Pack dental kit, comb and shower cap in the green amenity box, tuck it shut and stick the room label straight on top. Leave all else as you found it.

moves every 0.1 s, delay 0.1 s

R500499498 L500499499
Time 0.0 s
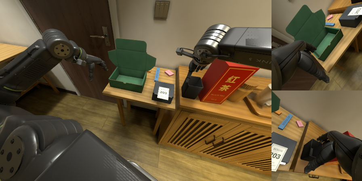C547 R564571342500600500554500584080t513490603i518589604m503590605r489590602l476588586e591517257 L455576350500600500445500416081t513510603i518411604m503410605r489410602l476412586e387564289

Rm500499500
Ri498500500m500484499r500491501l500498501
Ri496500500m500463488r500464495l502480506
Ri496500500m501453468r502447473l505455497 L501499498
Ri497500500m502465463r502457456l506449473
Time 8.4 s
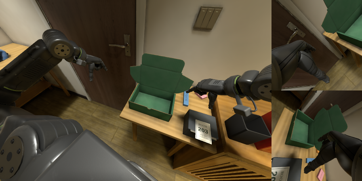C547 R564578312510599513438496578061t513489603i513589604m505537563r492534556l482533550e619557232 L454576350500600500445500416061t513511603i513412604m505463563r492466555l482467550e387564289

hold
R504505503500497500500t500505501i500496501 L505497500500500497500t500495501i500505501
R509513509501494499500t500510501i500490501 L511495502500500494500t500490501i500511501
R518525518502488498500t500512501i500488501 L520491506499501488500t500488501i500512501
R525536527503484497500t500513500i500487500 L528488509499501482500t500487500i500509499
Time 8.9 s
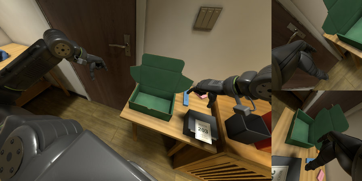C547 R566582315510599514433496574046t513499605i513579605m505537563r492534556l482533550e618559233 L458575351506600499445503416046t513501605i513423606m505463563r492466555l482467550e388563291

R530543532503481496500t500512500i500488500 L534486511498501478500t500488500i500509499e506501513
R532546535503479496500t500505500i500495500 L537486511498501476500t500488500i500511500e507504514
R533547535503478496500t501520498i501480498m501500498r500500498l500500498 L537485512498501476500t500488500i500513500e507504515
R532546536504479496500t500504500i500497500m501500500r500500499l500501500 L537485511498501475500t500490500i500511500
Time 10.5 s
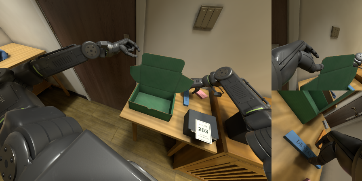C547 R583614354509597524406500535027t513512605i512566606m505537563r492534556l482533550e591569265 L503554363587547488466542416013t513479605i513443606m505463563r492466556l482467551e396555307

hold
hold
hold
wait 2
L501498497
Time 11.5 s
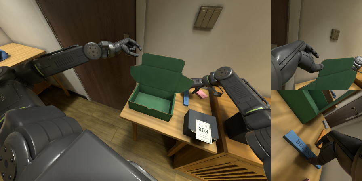C547 R583614354509597524407500535027t513512605i512566606m505537563r492534556l482533550e592569265 L504554363588545488467543416013t513479605i513443606m505463563r492466556l482467551e396555307

R501502498 L504500497t500497500i500502500
R501506498 L508502497t500494499i500504499m500500499r500500499l500500499
R501512498 L514505496t500498500i500502500
R501517497 L518508497499500500500
R501519497 L519509497
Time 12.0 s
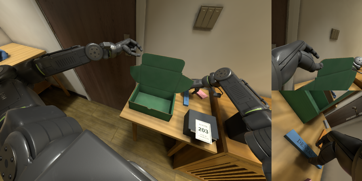C547 R584617354509597524406500535027t513512605i512566606m505537563r492534556l482533550e591570265 L507555362588545488467543416008t513475604i513446605m505464562r492466555l482467550e398552309

R501517497 L518508496r500500501
R501511498 L512505496
hold
Li499500500
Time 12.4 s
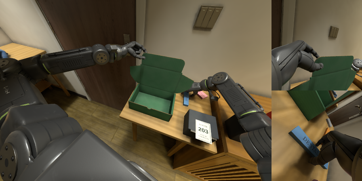C547 R584622354509597524407500535027t513512605i512566606m505537563r492534556l482533550e589572265 L511558362588545487466542416009t513476605i513445606m505464562r492466556l482467550e400549312

Rt500504500i500496500 L501499498t500496500i500503500
Rt500507500i500494500 Lt500494500i500506500
Ri500494500 Lt500494500
Rt500506500i500493500 Lt500494500i501506500
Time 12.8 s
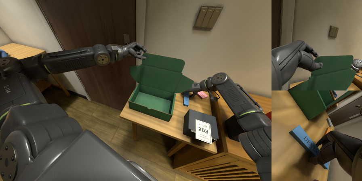C547 R584622354509597524407500535020t513516605i512562606m505537563r492534556l482533550e589572265 L512558362588545487466542416004t513472605i513449606m505464562r492466556l482467550e400549312

Rt500505500i500493500 Lt500495500i501506500
Rt500505500i501493500 Lt500495500i501506500
Rt500503499i501496499
Rt500508498i501492498m500500498r500500499l500500499 Lt500494497i501507497r500500499
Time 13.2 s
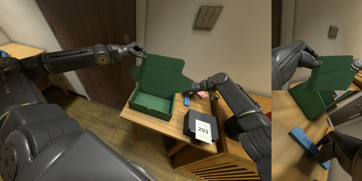C547 R584622354509597524406500535014t513520605i513557606m506537563r492534556l482533550e589572265 L512558362588545487466542416000t513468605i514453606m505464562r492466556l482467550e400549312

Rt501511497i501490497m500500497r500500497l500500498 L501499498t501489496i502510496m500500497r500500497l501500498
Rl501500498 Li501509496
R499498498i501489497m500500497l501500498 Lt500489496i501506497
R500491498r500500498l501500498 Lm500500497r500500498l501500498
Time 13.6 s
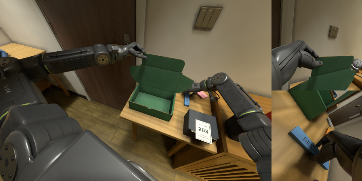C547 R584622354509597524407500535013t513521605i513556606m506537560r492534553l482533548e589572265 L512558362588545487466541415000t514470605i514457605m505463559r492466553l482467548e400549312

R501481496500502500500m500500497r500500498e509492496
R506468490498507502500e520488488
R510459483497513504500m500500497r500500498l500500498e531488478 Lt500488496m500500497r500500498l500500498
R511457473496518506500e540489467
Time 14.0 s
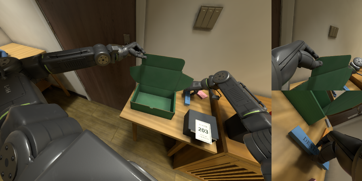C547 R585616353509597523408500539013t513521605i512556606m506537557r492533551l483533546e595570261 L512558362588545487466542415000t514470605i514457605m505463557r492467552l483467546e400549312

R508459465496521506500
R501464455498523505500m500500498r500501498l500501498 Li501504497m500499498r500500498l500499498
R493471447499524503500
R485476444500524502500
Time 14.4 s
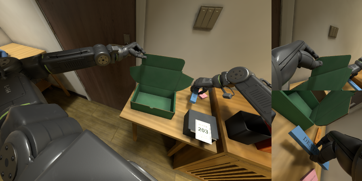C547 R587603341509598517420497560013t513521605i512556606m506537554r492534549l482534544e610567245 L512558362588545487466542415000t514468605i515456606m505463554r492467549l482466544e400549312

R479480447500524502500 Li501508497r500499499l500499499
R470485457500524501500m500501499r499501499l500501499
R461490470500524500500
R451496486500524499500
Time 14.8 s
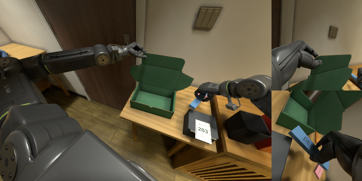C547 R579597325513598515440496580014t513521605i512556606m506538553r492535548l482535543e617565233 L512558362588545487467542416000t514466604i515454606m505462553r492466548l482465543e400549312

R442500499501524498500 Lt500492497r499499499
R436502508501524498500t500510498r500501499e475494548
R433503513501524498500e467481558
R432503514501525498500e458467562
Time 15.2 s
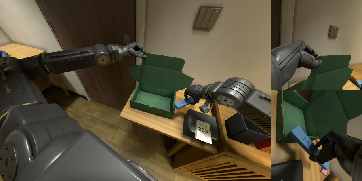C547 R561597325519598511464497593014t513521605i512556606m506538552r491535547l482535542e611563246 L512558362588545487467542415000t514466604i515454606m505462553r491465547l482465543e400549312

R433504514501525497500e449460564
R435505514501525497500e439458561
R438507515501524497500e431459555
R447514516500524497500e428465546
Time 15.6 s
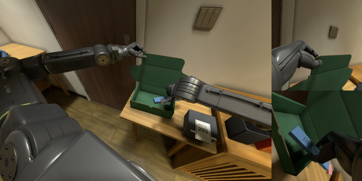C547 R539599330524597505491497600014t513520605i512556606m506538552r491536547l482535542e592550267 L512558362588545487467542415000t514466604i515454606m505462553r491465547l482465543e400549312

R458521517500524498500e429476537
R472532519498524499500e437494528
R484539521498523500500e448510520
R495542520498520501500e459523515
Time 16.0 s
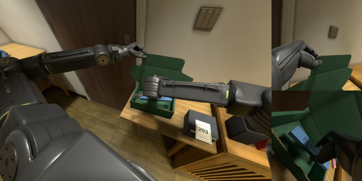C547 R526607336527596496519499598014t513520605i512556606m506538552r491536547l482535542e571545277 L512558362588545487467542415000t514466604i515454606m505462553r491465547l482465543e401549312

R501540517499516502500
R505532511500511502500
R507523505e496522501
R506512501e500514499
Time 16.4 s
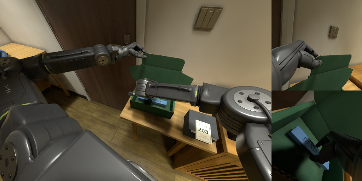C547 R526620342524596490536501593014t513520605i512556606m506538552r491536547l482535542e564553280 L512558362588545487467542415000t514466604i515454606m505462553r491465547l482465543e400549312

R504505499501501500500e502508499
R502501499
hold
hold
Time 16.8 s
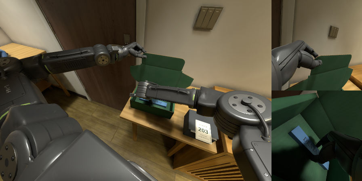C547 R527622342524597490538500593014t513520605i512556606m506538552r491536547l482535542e565555279 L512558362588545487467542415000t514466604i515454606m505462553r491465547l482465543e400549312

hold
R501498501501499500500
R502496503e502504499
R503496507500497500500e502506499
R505498509500497501500e501508500
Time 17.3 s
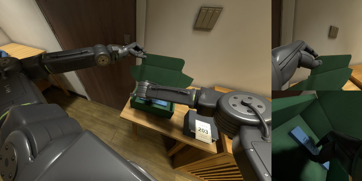C547 R527621343524597491536500593014t513520605i512556605m506538552r491536547l482535542e565555279 L512558362588545487467542415000t514466604i515454606m505462553r491465547l482465543e400549312

R505501509500497501500e500510500
R504503506e501511499
hold
hold
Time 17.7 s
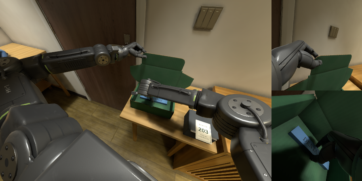C547 R528622346524597491534500594014t513520605i512556605m506538552r491536547l482535542e566558279 L512558362588545487467542415000t514466604i515454606m505462553r491465547l482465543e400549312

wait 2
Rt501505499i501495499
Rt499500500i500499500
R500500499t500499500i500501500
Rt500499500i500502500
Rt500498500i500502500
Rt500497500i500503500
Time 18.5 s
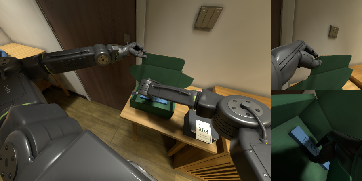C547 R528622346524597491534500594018t512517605i512558606m506538552r491536547l482535542e566558279 L512558362588545487467542415000t514466604i515454606m505462553r491465547l482465543e400549312

Rt500495500i500506500m500499504r500500502l500498502
Rt500497500i500507500m500498506r500499503l500498504
Ri500506500m500499507r500498506l500499503
Rm500500505r500499503l501500505
Ri501500500m499500504
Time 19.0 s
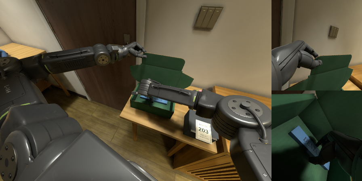C547 R528622346524597491534500594024t512514605i512565606m506536559r492534551l482533546e566558279 L512558362588545487467542415000t514466604i515454606m505462553r491465547l482465543e400549312

Rr500500502
R501494498i500498500
R502484496l500500501
R508472489502500502500r500500502e518480496
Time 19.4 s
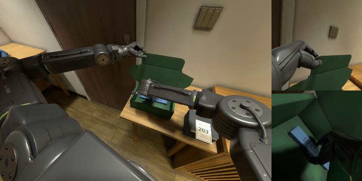C547 R528621346524597491534500594024t512514605i513565606m505536562r492534553l482533549e566558279 L512558362588545487467542415000t514466604i515454606m505462553r491465547l482465543e400549312

R517462478504500506500e536469489
R527458468505500509500e550459481
R536459464505500510500e554450473
R544465465504500509500t500496500i500504500e551444466
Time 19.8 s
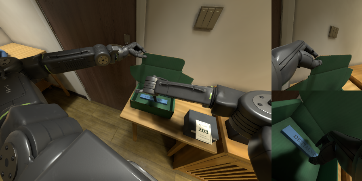C547 R534610340518598496534498594023t512514605i513564606m505536562r492534555l482533550e581546273 L512558362588545487467542415000t514466604i515454606m505462553r491465547l482465543e400549312

R552473470503500508500e548450461
R559481474501500507500e549465456 L499500496501500500500
R564486478500499506500e550482453 L498500492
R567489480500499506500e549496451 L496501485503500499500
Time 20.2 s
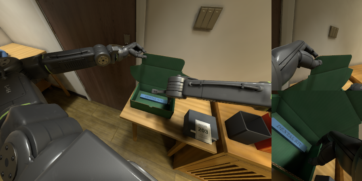C547 R550601330509600500533497594029t512510605i513568606m505536562r492534555l482533550e597533260 L512558361588545488467542416000t514466604i515454606m505462553r491465547l482465543e400550312

R567490482500499505500e547505449 L494502478504500499500t500493498i501510497r500499500
R562492488500499505500e537509456 L491505471505501498500
R552495498500499504500e525508468 L489508467505501498500
R539499513500499503500e510507488 L488511465505501498500
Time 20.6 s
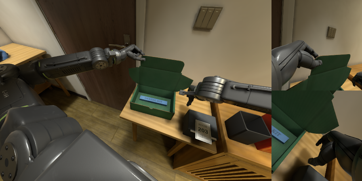C547 R571598326503600501532499595029t512510605i513568606m505536562r492534555l482533550e610534245 L509559355589544489467546418000t514467604i514455606m505462553r491464547l482465543e395557306

R524503530 L488515465506500498500
R511507546500500501500 L488517466506500498500
R500510557501500501500 L489520467506500498500
R492512563 L489521470505501498500
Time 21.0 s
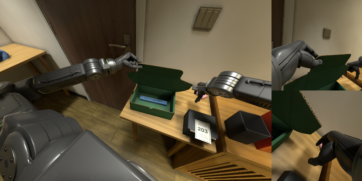C547 R579600336500600500531500595029t512510605i513568606m505536562r492534555l482533550e607538251 L505564344590543493469553421000t515466604i514455606m505462553r491464547l482465543e391569296

R487513563 L490521473505501498500
R481515559501501500500e453522547 L492519478504501499500
R475517552501502500500e450522543 L495515485t497494498i501510496
R468520545501503499500e446522539 L497510491
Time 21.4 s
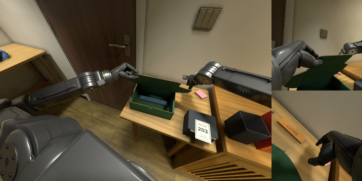C547 R576604356499600500532501595029t512510605i513568606m505536562r492534555l482533550e593545266 L502570335591541495470558424000t515466604i514455606m505462553r491464547l482465543e389575287

R463522538501503499500e446528534 L499505495501500500500
R462522532501503499500e446533528
R465520526501503499500e449534521
R473515517
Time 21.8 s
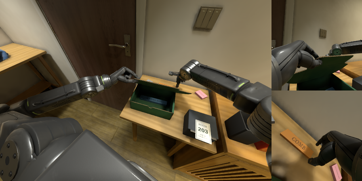C547 R565611369499600499534501594029t512510605i513568606m505536562r492534555l482533550e576555276 L502571334591541495470559425000t514467604i514455606m505462553r491464547l482465543e389576285

R484509509
R492504503
hold
hold
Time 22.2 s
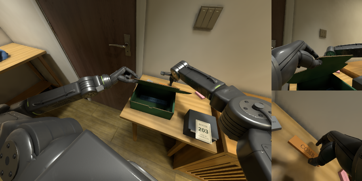C547 R560614373500600500536500593029t512510605i513568606m505536562r492534555l482533550e570558278 L502571334591541495470559425000t514467604i514455606m505462553r491464547l482465543e389575285

hold
R500502499
R500506499500501500500
R501513499500503500500e492514501
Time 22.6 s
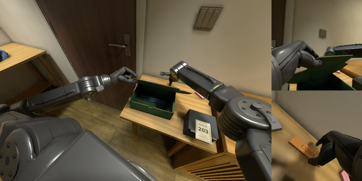C547 R559615373500600500536500593029t512510605i513568606m505536562r492534555l482533550e569559278 L502571334591541495470559425000t514467604i514455606m505462553r491464547l482465543e389575285

R501518500500504500500e488519500
R501519500e487521500
R501517500501503500500
R501512499
